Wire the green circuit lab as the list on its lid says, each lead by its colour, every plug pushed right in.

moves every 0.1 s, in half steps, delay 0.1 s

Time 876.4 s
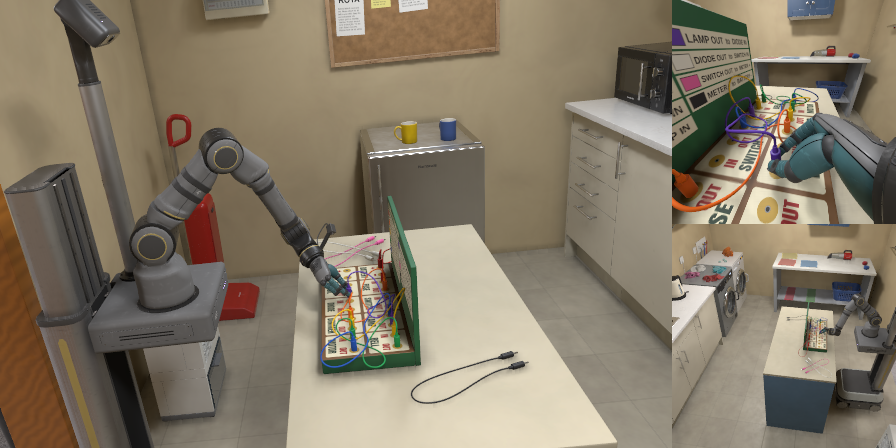C522 R494676566570570489485499401002t513528604i513548605m506537553e430580570

hold
hold
R500504498
R500506500502500500500
R500510500
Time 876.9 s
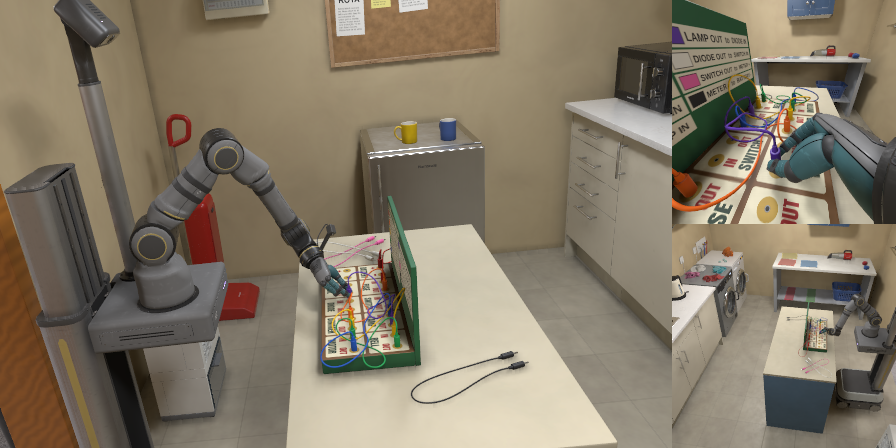C522 R494676566570570489485500401002t514528604i514548605m506537553e430580570

R500512500
R500516500
R500520500
R502520500
R502522500
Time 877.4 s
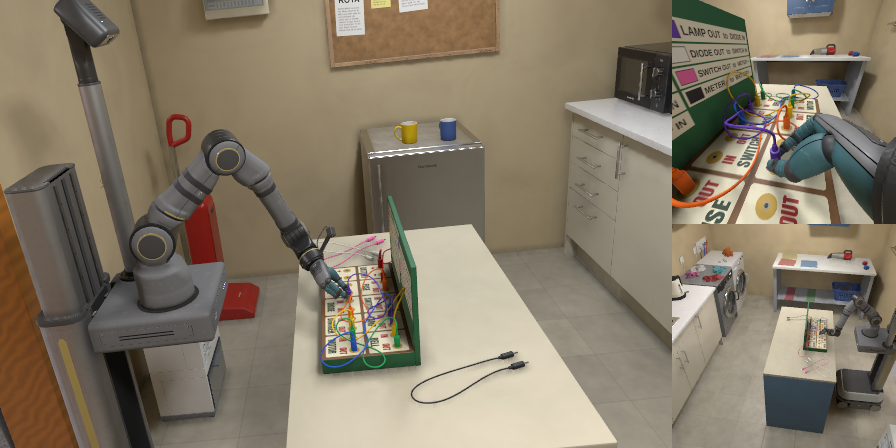C522 R494678567571570489485500401002t515528604i514548605m506537553e431581571

R502522500
R502524500
R502522500
Rt496516494
R502516500t498516494
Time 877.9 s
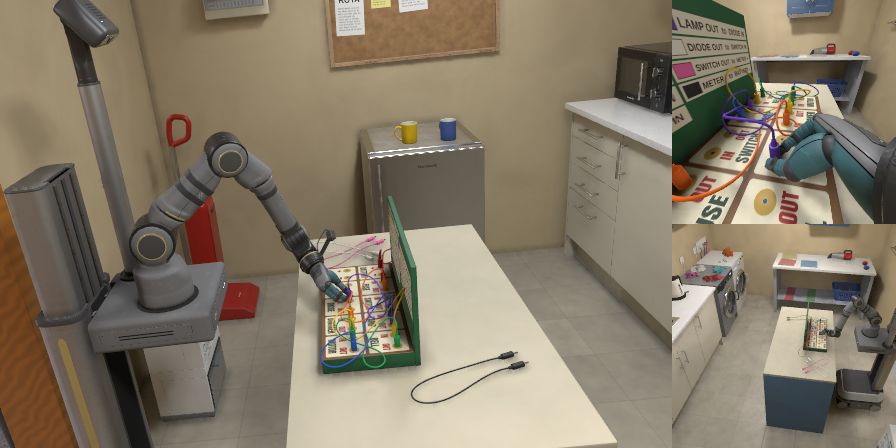C522 R494680567571570489485500401002t517528604i514548605m506537553e433583571

hold
hold
R500508500500500502500t498512496i502488495
R498500500500500500500t499504499i500496499
R498496500t500499500i500501500
R498494498502500502500t499499500i499501500
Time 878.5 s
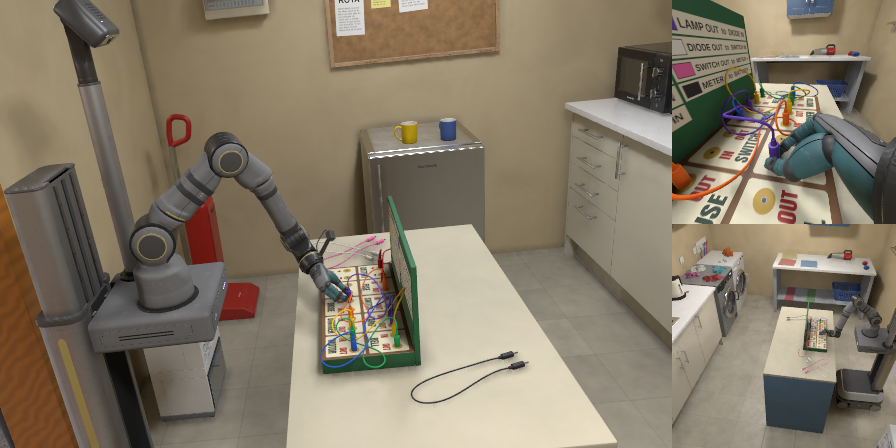C522 R494680567571570489485500401002t518528604i515548605m506537553e433583572

R500488498502500513500t499498500i499502500
R505478497503500527500t499498500
R508468499507500544500t499495500i500506500m500500501
R512460500509500554500t497495500i500506500m500498503
R512458500510500563500t497497500m500499506
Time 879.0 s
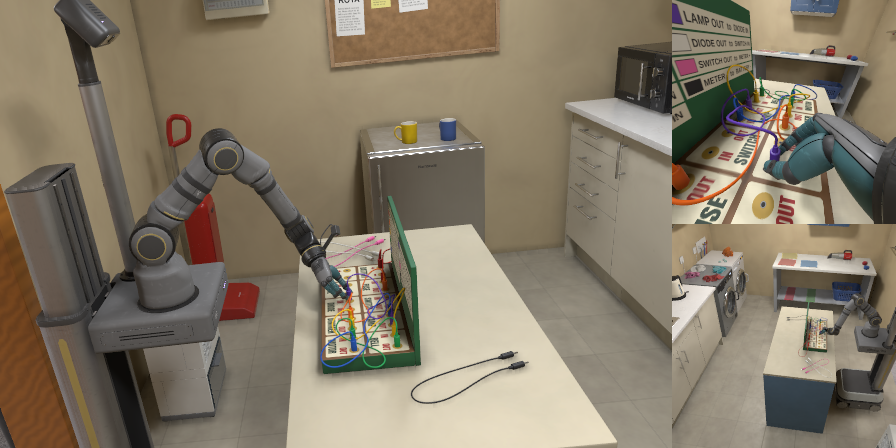C522 R494678567563577490485499401008t517524605i513551606m506537553e430580569

R514458500509500564500t496500500i499502500
R512462502510498559500m499500505
R510468502510498550500m499500502
R506480501508498534500m500500502
Rm500500502
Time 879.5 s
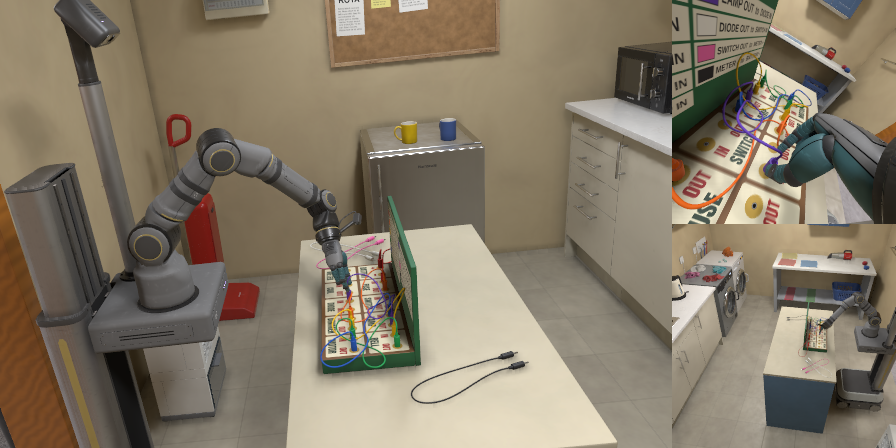C522 R495670567526596496485500401011t513522605i513556606m505536560e430579563

R500496498503500509500
R500498498
Rm500501501
hold
Rt500501500i504500500m499495504
Ri505499500m499499508
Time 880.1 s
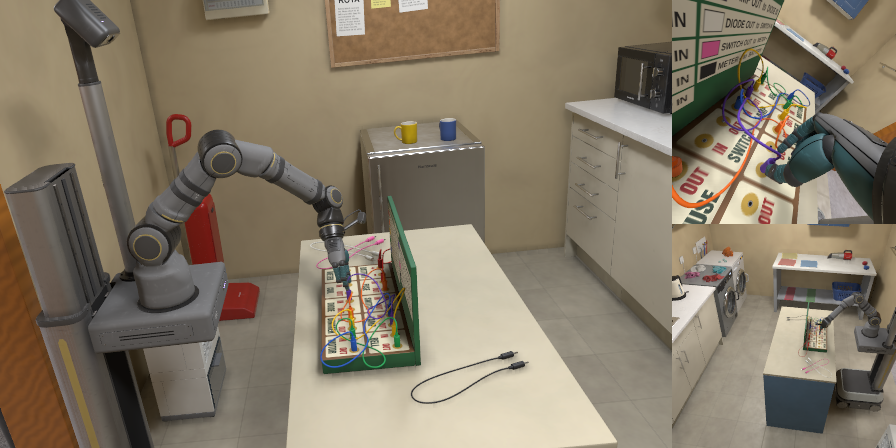C522 R495670567520598497485501401012t513522605i513556606m505536562e431580562

Rm499506513
Rm500507514
Rm500509514
Rm499511513
Rm499513512
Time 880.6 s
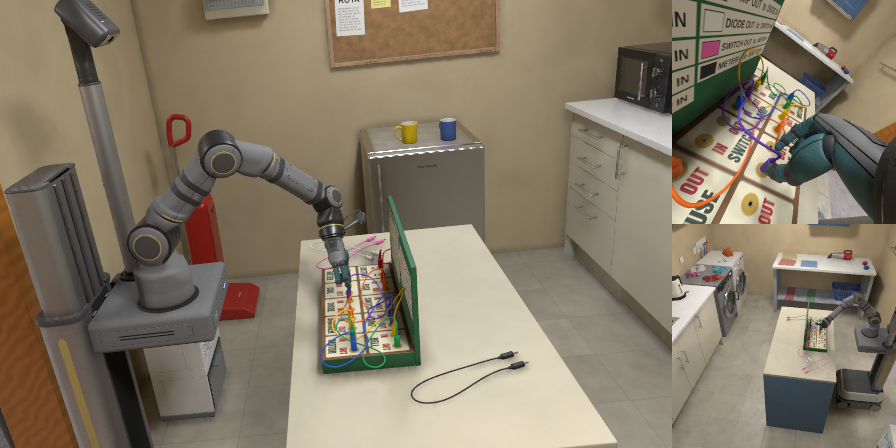C522 R495670567520598497485501401012t513523605i518555606m504540578e431580562

Rm500513510
Rm500509508
Rm500507507
Rm500505506
Rm500505506
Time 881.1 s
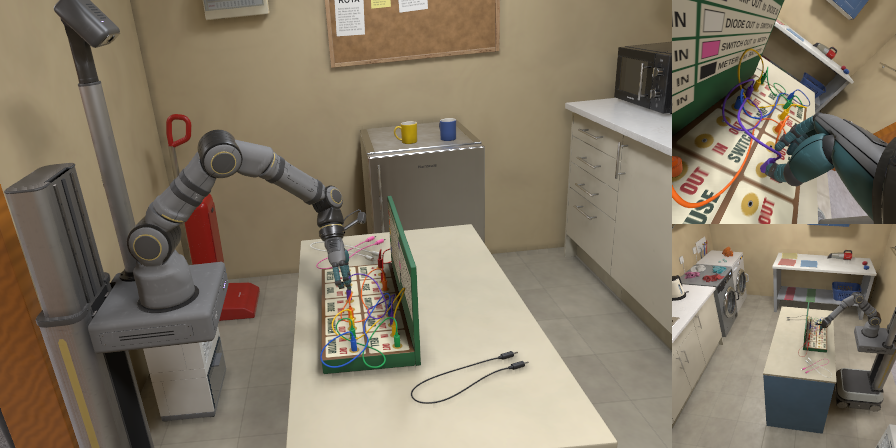C522 R495670567520598497485501401020t513523605i518555606m504556594e431580562

Rm500505506
Rm500505505
Rm500506505
Rt500506500i500495500m500491503
Rt500510500i500490500m499489503
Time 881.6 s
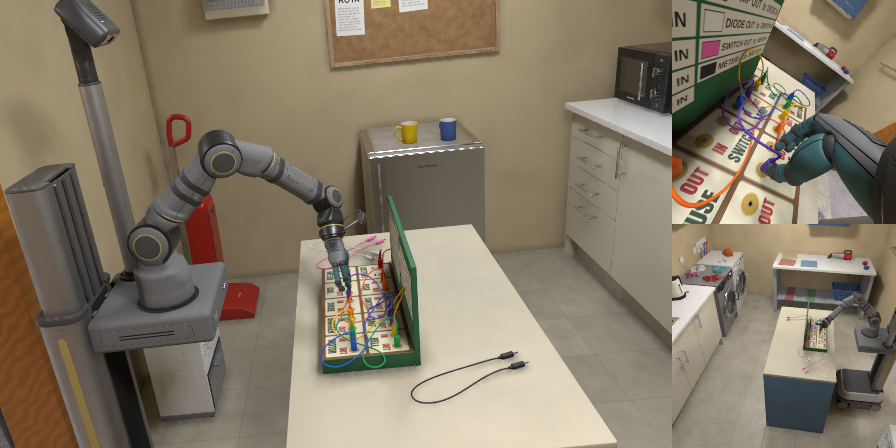C522 R495670567521598497485501401024t513523605i518555606m504564603e431580562

Rm499488503
Ri500494499m500487500
hold
hold
hold
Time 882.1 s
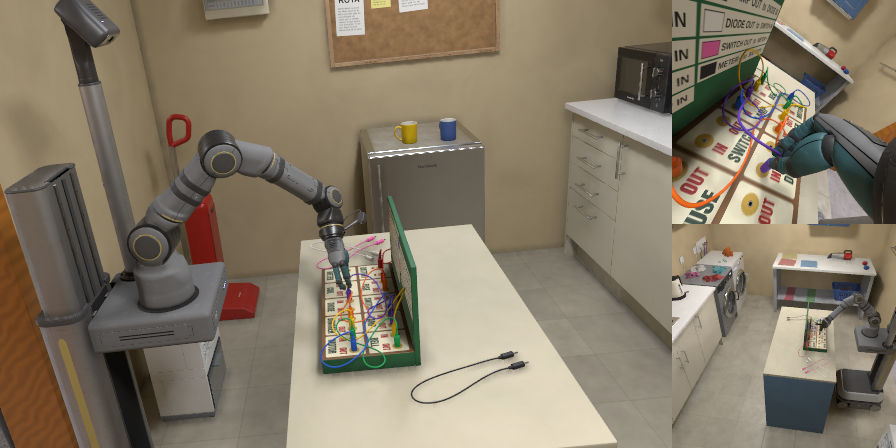C522 R495670567521598497485501401002t513532605i518545605m503548606e431580562

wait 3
R500502500
R500506500
R500510498
R500514498498500500500
R500516498
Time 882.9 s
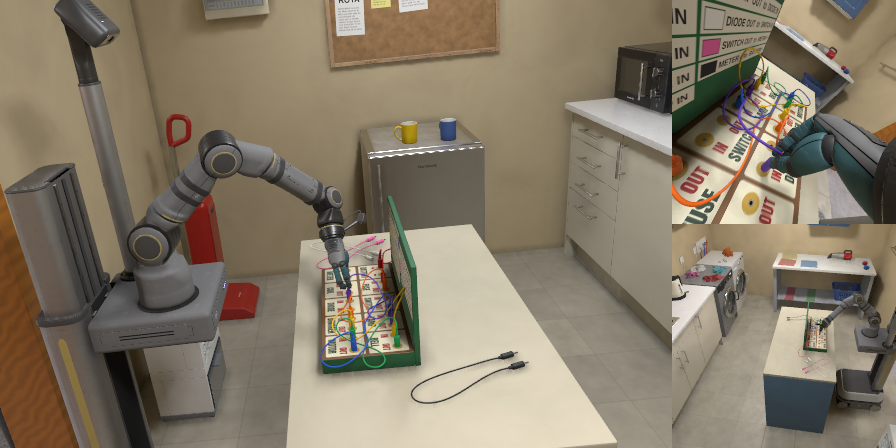C522 R495670567520598497485501401000t513533605i518546605m504545605e431580562

R500516498
R500516498500500500500
R500518500m500501501
R500522500t500502499m499502502
R502524500t500504498m499504503
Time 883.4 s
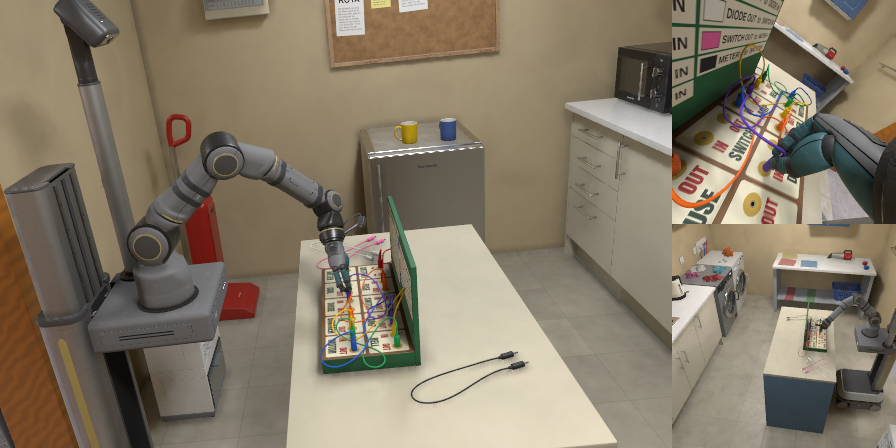C522 R495672567521598496485500401001t513531605i518546605m504544604e432581563

R502526498t499505498m498510506
R502528498t499507498m499514508
R500528498
R500530498
R500534498t498501500m500509505
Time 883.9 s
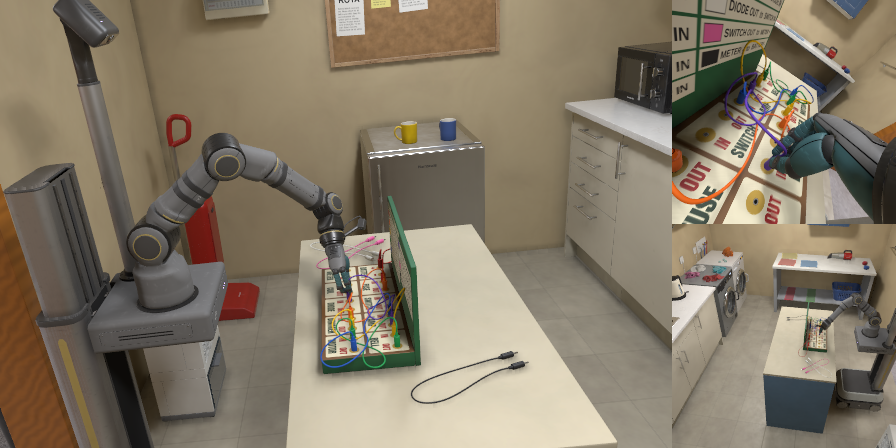C522 R495674567521598497485500401000t514532604i518546605m504540601e433582563

R504502499500500500500i500498500m500515508
R502500498500500502500t497502500m499518509
Rt496503500i500497500m499521509
Ri499495499m498524508
Rt498503499i499493498m497524508
